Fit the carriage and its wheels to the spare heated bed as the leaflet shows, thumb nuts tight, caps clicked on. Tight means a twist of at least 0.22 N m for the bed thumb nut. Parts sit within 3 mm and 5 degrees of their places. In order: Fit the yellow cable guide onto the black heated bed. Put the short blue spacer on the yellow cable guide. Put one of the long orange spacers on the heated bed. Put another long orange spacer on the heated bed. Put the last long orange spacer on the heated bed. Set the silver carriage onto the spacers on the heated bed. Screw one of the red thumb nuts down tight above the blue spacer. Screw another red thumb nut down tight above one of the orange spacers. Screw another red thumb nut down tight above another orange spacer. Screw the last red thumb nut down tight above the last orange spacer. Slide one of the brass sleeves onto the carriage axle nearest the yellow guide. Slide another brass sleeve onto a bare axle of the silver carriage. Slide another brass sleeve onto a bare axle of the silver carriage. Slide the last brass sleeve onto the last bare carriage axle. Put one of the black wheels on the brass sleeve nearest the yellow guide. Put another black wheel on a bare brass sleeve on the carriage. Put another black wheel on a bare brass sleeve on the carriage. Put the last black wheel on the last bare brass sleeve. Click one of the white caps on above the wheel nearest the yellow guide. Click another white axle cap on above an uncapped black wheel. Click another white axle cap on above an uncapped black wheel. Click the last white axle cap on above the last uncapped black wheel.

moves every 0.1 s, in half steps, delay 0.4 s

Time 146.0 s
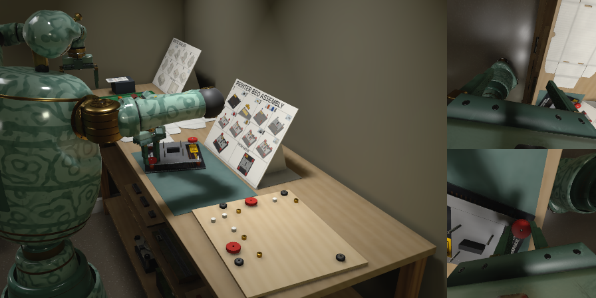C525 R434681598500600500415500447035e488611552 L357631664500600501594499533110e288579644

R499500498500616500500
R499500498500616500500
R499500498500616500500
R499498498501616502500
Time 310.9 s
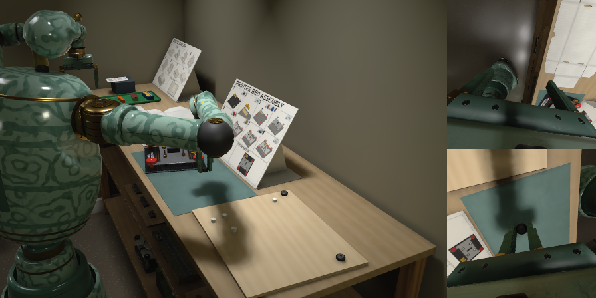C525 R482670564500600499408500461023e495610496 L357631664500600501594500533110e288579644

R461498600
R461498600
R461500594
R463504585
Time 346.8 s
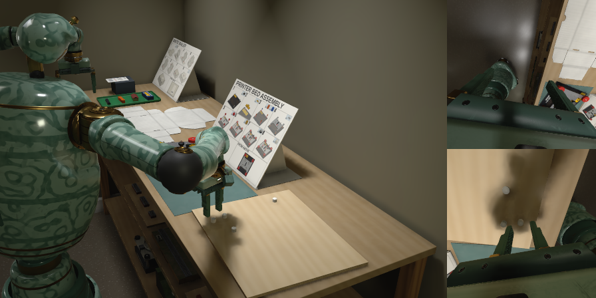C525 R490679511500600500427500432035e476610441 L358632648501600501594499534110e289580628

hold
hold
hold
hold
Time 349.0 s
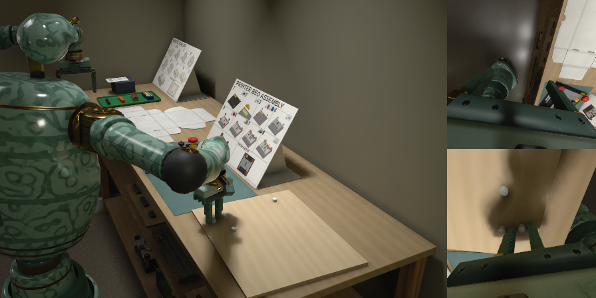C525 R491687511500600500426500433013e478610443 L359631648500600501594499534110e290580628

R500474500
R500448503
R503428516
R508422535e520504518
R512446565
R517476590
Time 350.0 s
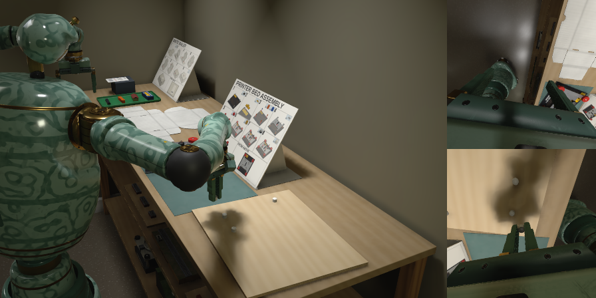C525 R494670521500600500426500433013e486610453 L359631648500600501594499534110e290580628

R500498607e531500601
R494498606e524494605
R487498607502498499500e516498604
R483500605
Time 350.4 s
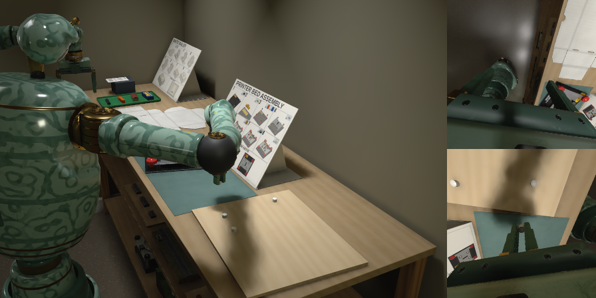C525 R496670544500600499427499432013e497612475 L359631648500600501594499534110e290580628

R479498603
R473498603
R467498602
R462498599
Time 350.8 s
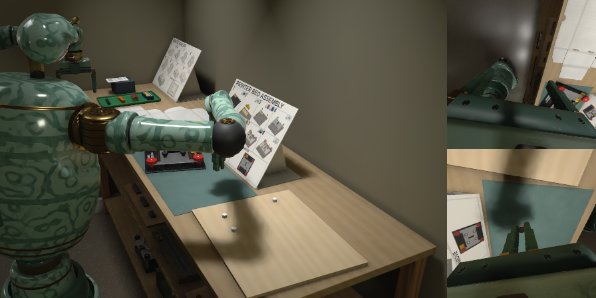C525 R494670567500600499427499432013e500612498 L359631648500600501594499534110e290579628

R458498597
R454498595
R450498593503498500500
R446498591
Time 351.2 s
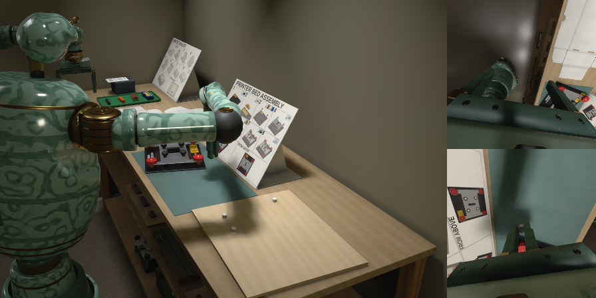C525 R488670589500600499427499432013e497612520 L359631648500600501594500534110e290579628

R440500588
R438500585
R438500579
R441502570
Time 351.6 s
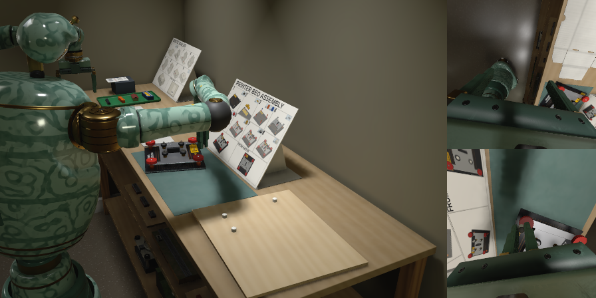C525 R478670609499600499428499431013e488612541 L359631648500600501594500534110e290579628

R454510551
R471518531
R487514516
hold
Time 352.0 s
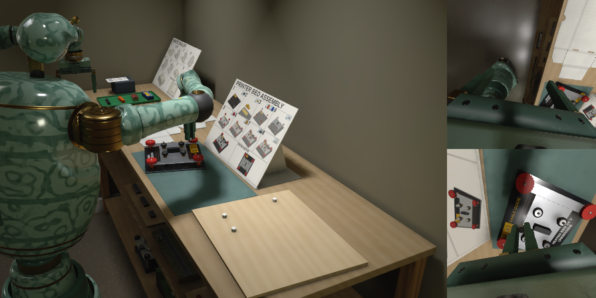C525 R464670627499600500428499431013e474612557 L359631648500600501594500534110e290579628

hold
hold
hold
hold
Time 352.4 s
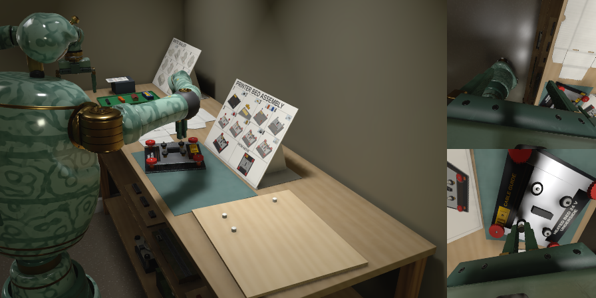C525 R459673633500600500428500431013e468614561 L359631648500600501594500534110e290579628

hold
R500504500
R498510501
R497510500
R499508498
R500510500
R500514500
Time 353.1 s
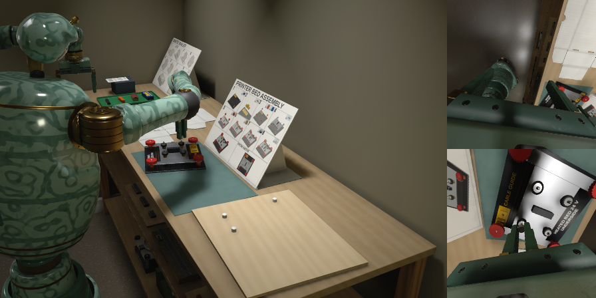C525 R459673633500600500428500431013e468614562 L359631648500600501594499534110e290579628

R500510500
hold
hold
R500504500
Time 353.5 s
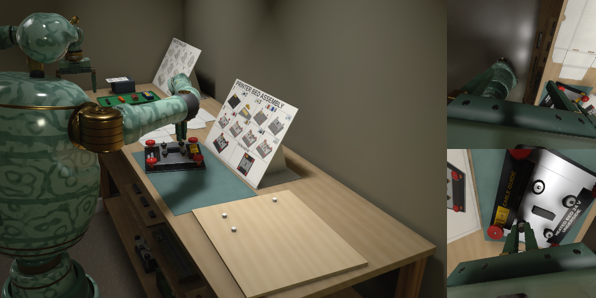C525 R459676633500600500428500431013e468616562 L359631648500600501594499534110e290579628

R502508499
R502510499
R502514499
hold
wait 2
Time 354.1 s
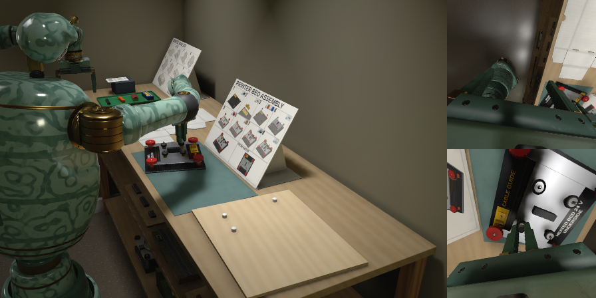C525 R459677633500600501428500431013e468616562 L359631648500600501594499534110e290579628

R502504499
R502496499
R502494499
hold
hold
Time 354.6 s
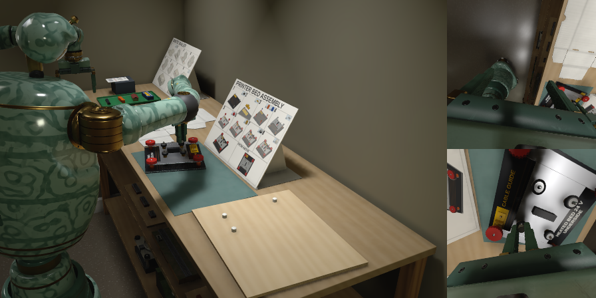C525 R459677633500600500428500431013e468616562 L359631648500600501594499534110e290579628

hold
R500496500
R500498500500500500513
hold
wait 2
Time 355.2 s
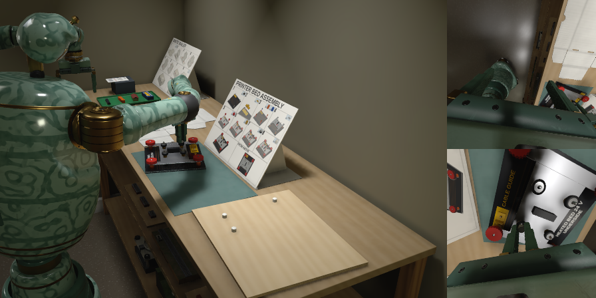C525 R459677633500600500428500431013e468616562 L359631648500600501594499534110e290579628

hold
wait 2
R502480490
R508462475500500500510
R519468445
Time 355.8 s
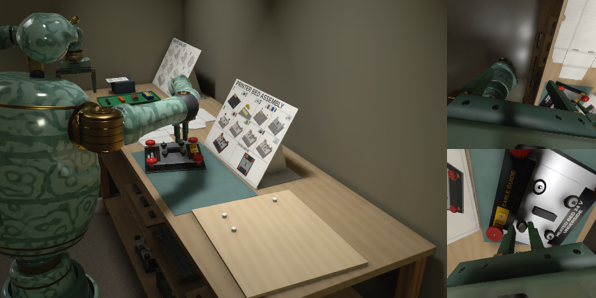C525 R459677633500600500428500431026e468616562 L359631648500600501594499534110e290579628

R529486419e576500429
R535496401e579508414
R535500398
R535498398
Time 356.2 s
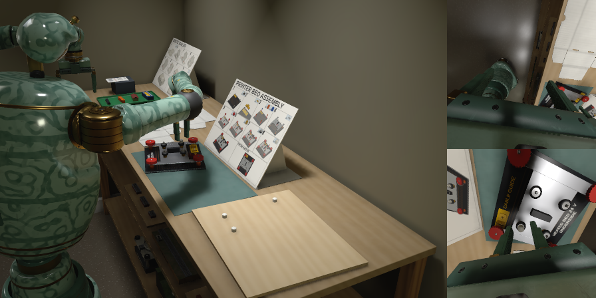C525 R461671628500600501428500431036e474613557 L359631648500600501594499534110e290579628

R534500397
R535502398
R535502398
R535500398
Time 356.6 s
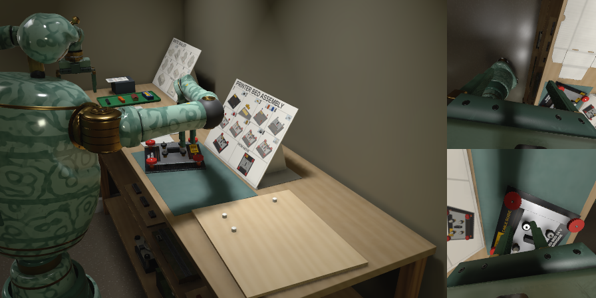C525 R468671607500600501428501431036e490614537 L359631648500600501594499534110e290580628

R535500398
R535500398
R534502400
R534502400
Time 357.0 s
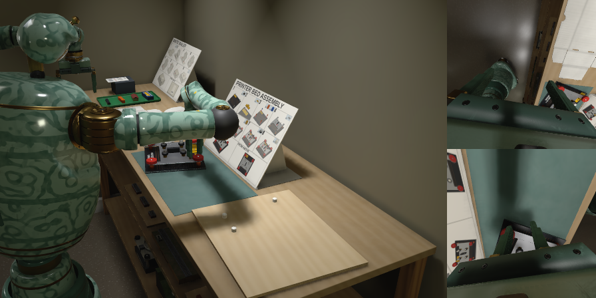C525 R476671585500600501428500431036e498613516 L359631648500600501594499534110e290580628

R535500398
R535500398
R535502398
R534502400
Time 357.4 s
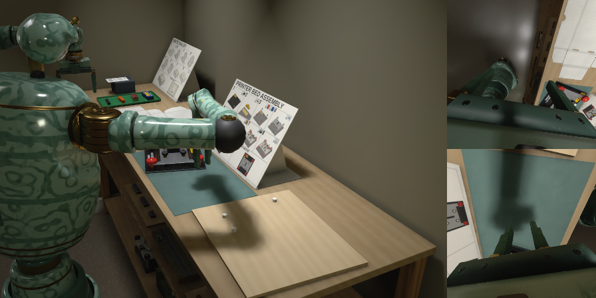C525 R483671564500600501428500431036e500613493 L359631648500600501594499534110e290580628

R534500400
R535500398499500498500
R535504401
R530520413
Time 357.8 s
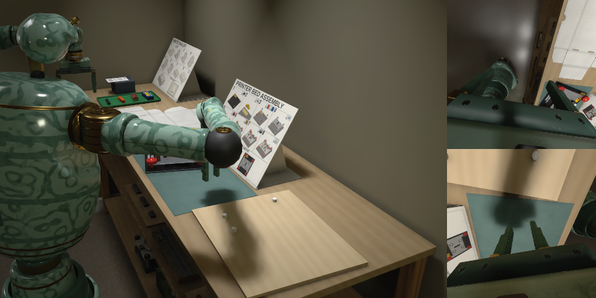C525 R491671543499600501428500431036e495611470 L359631648500600501594499534110e290580628

R524538431
R515546459
R506542482
R501526494
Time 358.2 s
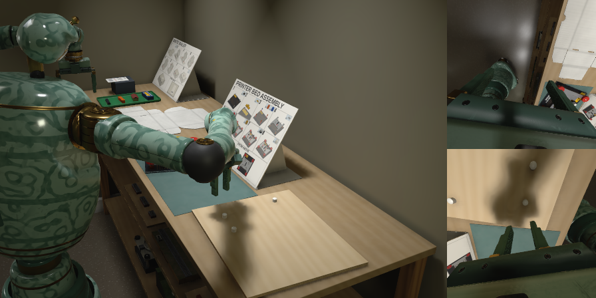C525 R498673522500600501428500431036e485609451 L359631648500600501594499534110e290580628

hold
hold
hold
hold
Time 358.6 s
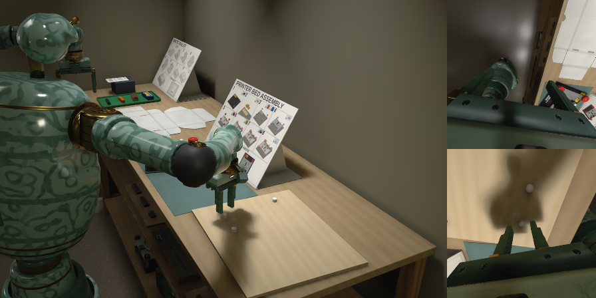C525 R500681516500600500428500431036e482609448 L359631648500600501594499534110e290580628

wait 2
R498506501500500500490
R498514501
R498518501
R500518500
R499516498
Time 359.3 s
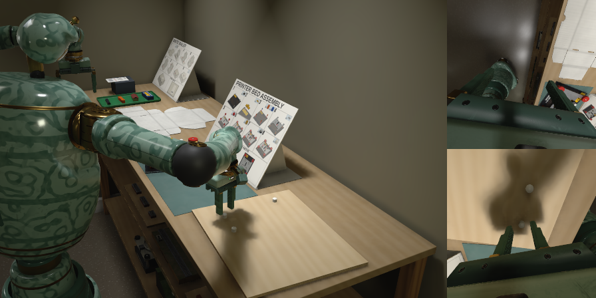C525 R500682517500600500428500431031e483609448 L359631648500600501594499534110e290579628

R500510500e500508497
R500504500
hold
hold
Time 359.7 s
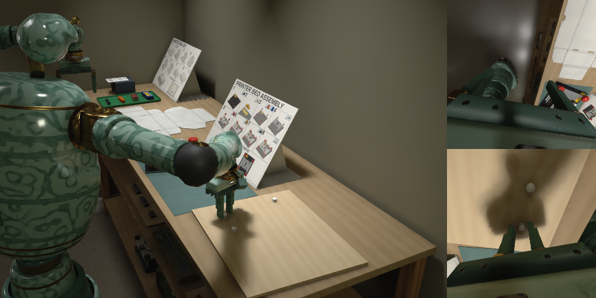C525 R500686517500600500428500431026e483609449 L359631648500600501594499534110e290579628

R499500498500500500474
hold
hold
hold
hold
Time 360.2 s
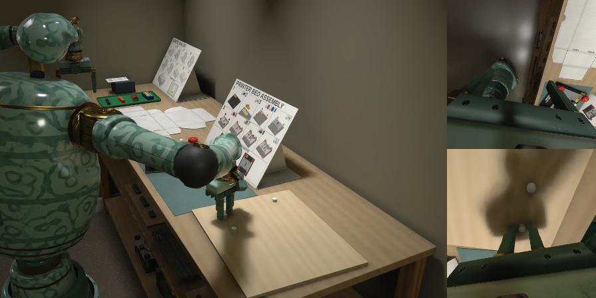C525 R500686517500600500428500431026e483610449 L359631648500600501594499534110e290579628

hold
R500472500
R500444503
R491424518
R482422538
R474448568
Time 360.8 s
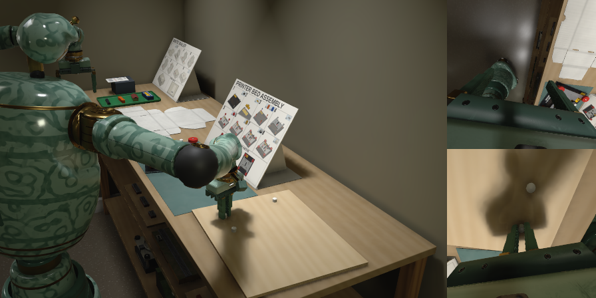C525 R500686517500600500428500431013e483610449 L359631648500600501594499534110e290579628

R464480592
R460496603
R459498604
R459498604
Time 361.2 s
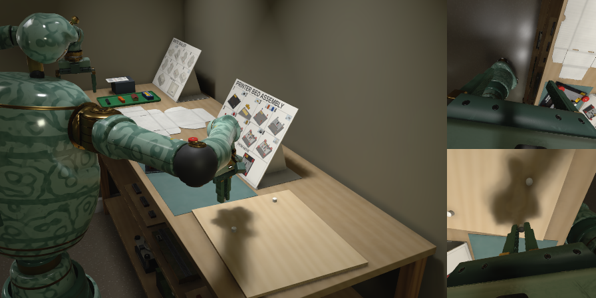C525 R497671522500600500428501431013e486610454 L359631648500600501594499534110e290579628

R459498604
R460498603e524502610
R460498603
R460498603
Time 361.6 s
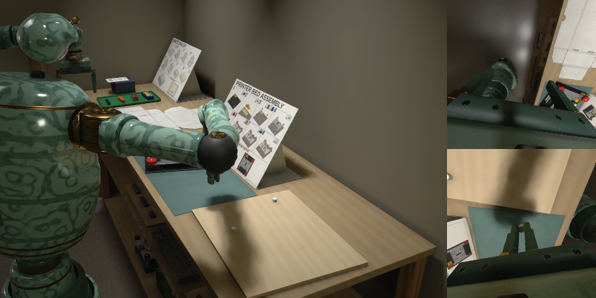C525 R489670544500600499428499431013e497612476 L359631648500600501594500534110e290579628

R459498604
R460498603
R460498603
R460498603
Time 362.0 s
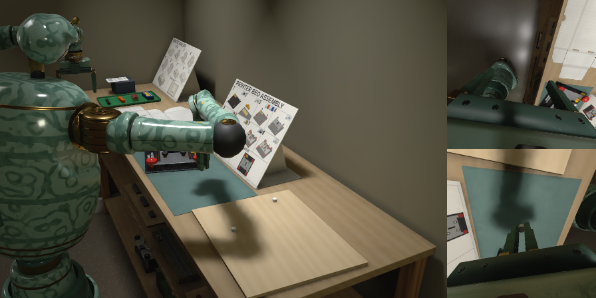C525 R480670567500600499428499431013e500613501 L359631648500600501594500534110e290580628

R462500601
R462500599
R466502590
R474510568
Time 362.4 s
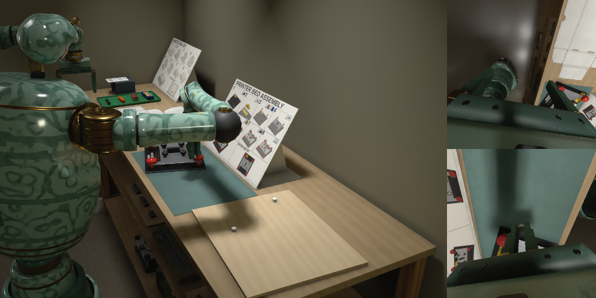C525 R471669589500600499428499431013e496613525 L359631648500600501594500534110e290580628

R484518544
R494514521
hold
hold
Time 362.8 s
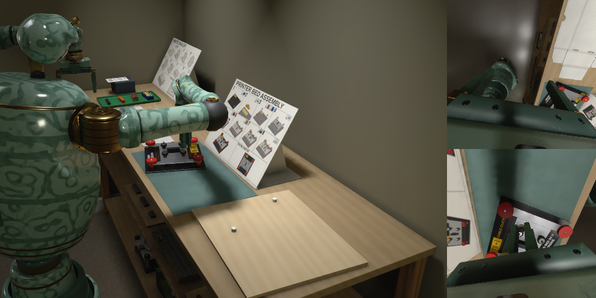C525 R463670610500600499428499431013e487614543 L359631648500600501594500534110e290580628

hold
hold
hold
hold
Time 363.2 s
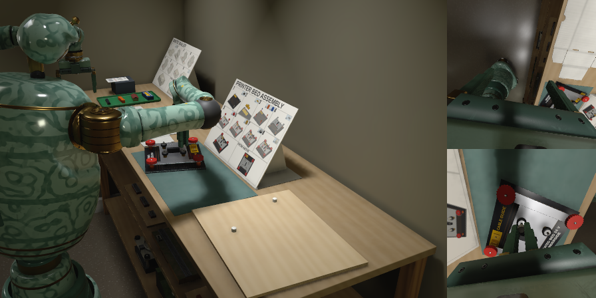C525 R462673614500600500428500431013e485615545 L359631648500600501594499534110e290580628

R500504500
R500510500
R500510500
R499508498
R497510500
R500514500
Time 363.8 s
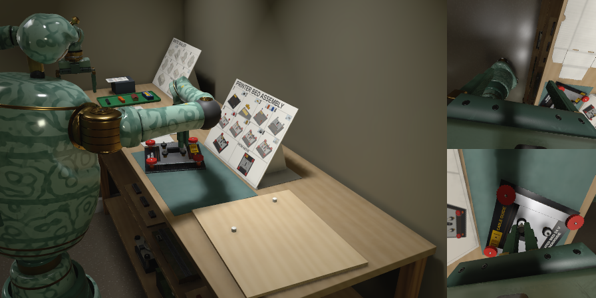C525 R462674614500600500428500431013e485616545 L359631648500600501594499534110e290580628

R500510500
hold
hold
R502504499
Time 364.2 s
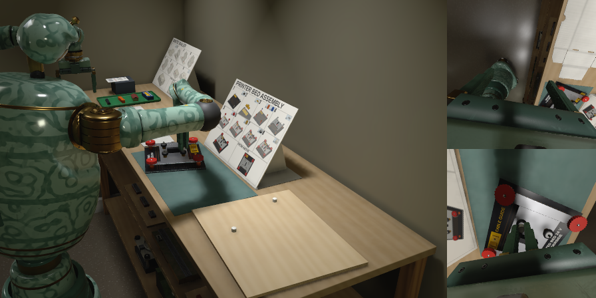C525 R462676614500600500428500431013e485617545 L359631648500600501594499534110e290580628

R502508499
R502510499
R502514499
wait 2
R502502499
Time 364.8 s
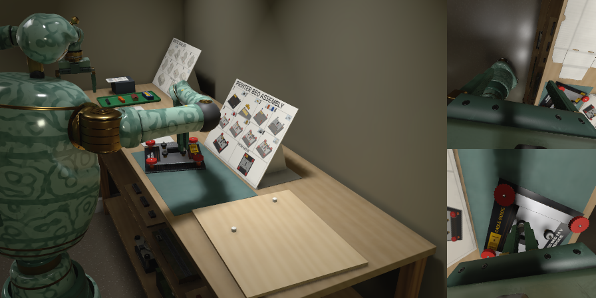C525 R462677614500600500428500431013e485617545 L359631648500600501594499534110e290580628

R502496499
R502494499
hold
hold
hold
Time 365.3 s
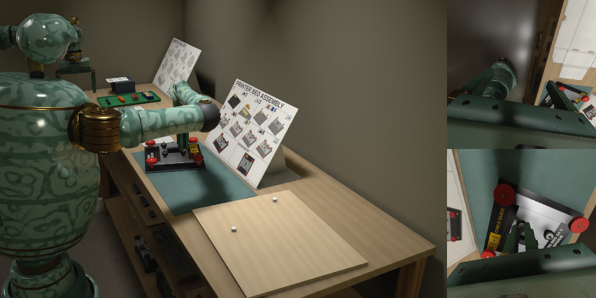C525 R462677614500600500428500431013e485617545 L359632648500600501594499534110e290580628

R502496499
R502498499500500500513
hold
hold
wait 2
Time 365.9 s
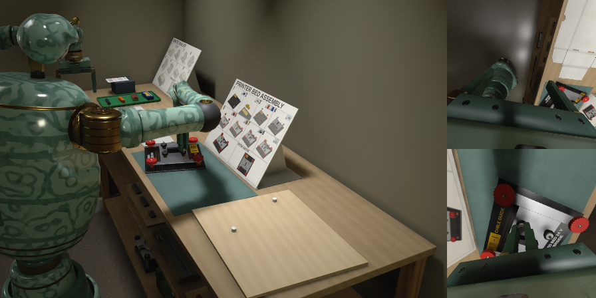C525 R462677614500600500428500431015e485617545 L359631648500600501594499534110e290580628

hold
R500474497
R505448493500500500510
R527442473
R552452450
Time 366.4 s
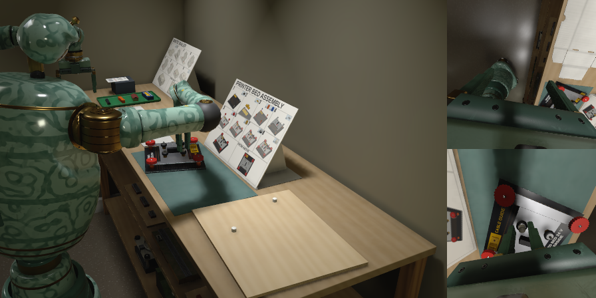C525 R462677614500600500428500431026e485617545 L359631648500600501594499534110e290580628

R569472433
R577490426
R578498422
R578500422
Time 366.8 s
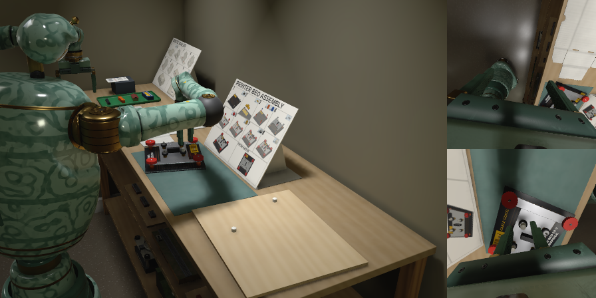C525 R468666608500600500428500431036e489611539 L359631648500600501594499534110e290580628

R578500422
R580500424
R580500424
R580500424
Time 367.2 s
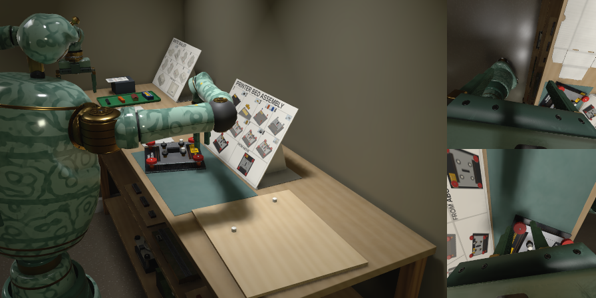C525 R485665592500600501428500431036e497609521 L359631648500600501594499534110e290580628

R577500424
R577498424
R580498424
R578500425
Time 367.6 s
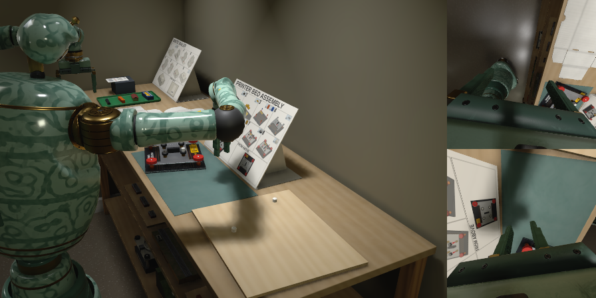C525 R502665576499600500428500431036e500609503 L359631648500600501594499534110e290580628

R577500424
R577500424
R578506425
R575516430
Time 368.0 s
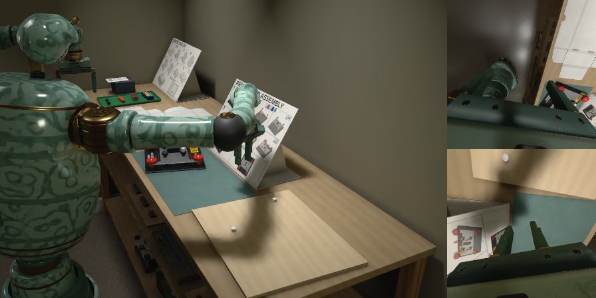C525 R519665559499600500428500431036e500609489 L359631648500600501594499534110e290580628

R553544448
R531570469
R514570486
R503554497
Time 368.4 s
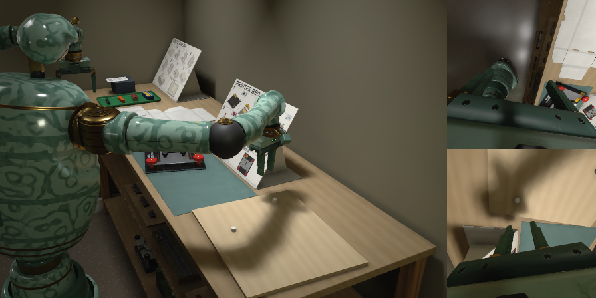C525 R536666543499600500428499431036e499609481 L359631648500600501594499534110e290580628

R498528501502500499500
R497508500
hold
hold
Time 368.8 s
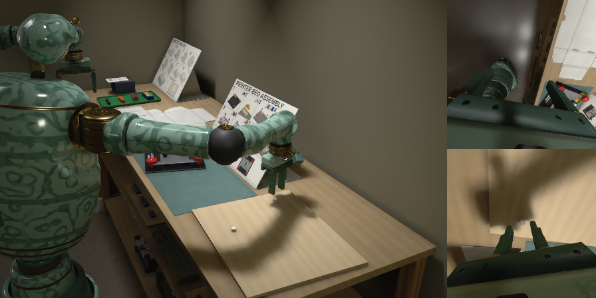C525 R540680539499600500428499431036e499613481 L359631648500600501594499534110e290580628

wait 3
R498506501500500500490
R497514503
R496520501
R497518500
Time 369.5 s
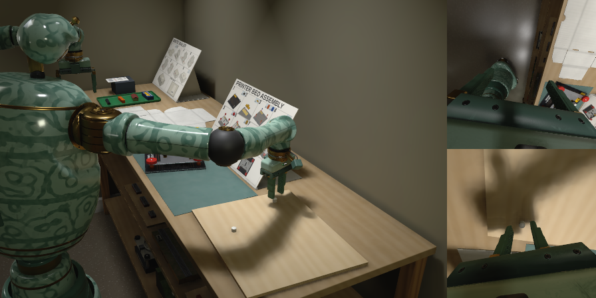C525 R540681539500600500428500431036e499613481 L359631648500600501594499534110e290580628

R500514500
R500510500
hold
hold
